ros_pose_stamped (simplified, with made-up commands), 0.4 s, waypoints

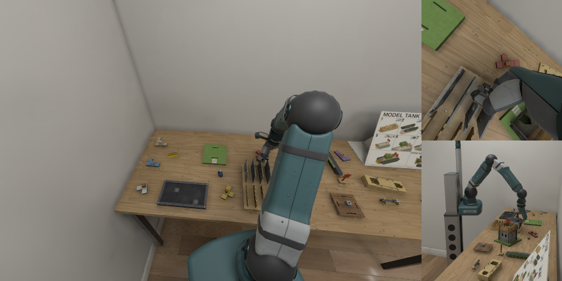R 440 -226 881, -53 29 -80, 70 -39 -61, 0, tips 49 36 102, 19 34 105, 6 43 74. Base. Camera 19 154 1552, 68 -17 -71, -24 -97 0
pose: {position: {x: 0.4396, y: -0.2260, z: 0.8811}, orientation: {x: -0.817, y: -0.480, z: 0.162, w: 0.276}}
gripper: {position: 0.0000}
thumb: {thumb_x: 0.0490, thumb_y: 0.0364, thumb_z: 0.1020}
index: {index_x: 0.0194, index_y: 0.0340, index_z: 0.1048}
middle: {middle_x: 0.0062, middle_y: 0.0433, middle_z: 0.0740}
base: {forward: 0.0000, left: 0.0000, turn_left: 0.000}

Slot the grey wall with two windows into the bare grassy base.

pose: {position: {x: 0.4404, y: -0.2252, z: 0.8632}, orientation: {x: -0.816, y: -0.483, z: 0.162, w: 0.273}}
thumb: {thumb_x: 0.0490, thumb_y: 0.0363, thumb_z: 0.1020}
index: {index_x: 0.0197, index_y: 0.0343, index_z: 0.1045}
middle: {middle_x: 0.0062, middle_y: 0.0433, middle_z: 0.0739}
